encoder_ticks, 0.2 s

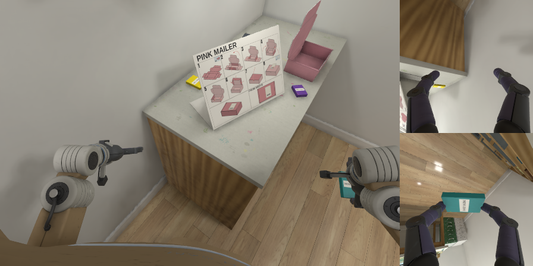R joints 20 29 -39 109 24 -105 8, 419 -334 117, 32 -35 -88, 95 14 29, 68, tips 0 -49 146, 0 36 147. L joints -18 -3 13 127 1 -70 -88, 354 371 89, 59 17 -79, -27 96 0, 108, tips 0 62 146, 0 -62 147. Torso joints 591. Base. Head 16 53. Camera 86 20 652, 58 17 -80, 27 -96 0
2276,2374,1605,3293,2316,852,2141,68,0,-49,146,0,36,147,1840,2018,2193,3488,2062,1256,1045,108,0,62,146,0,-62,147,591,0,0,2048,2229,2652

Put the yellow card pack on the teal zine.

2277,2374,1604,3293,2316,852,2142,54,0,-31,145,0,10,141,1840,2017,2194,3488,2061,1257,1046,108,0,62,146,0,-62,147,591,1,2,2033,2228,2652
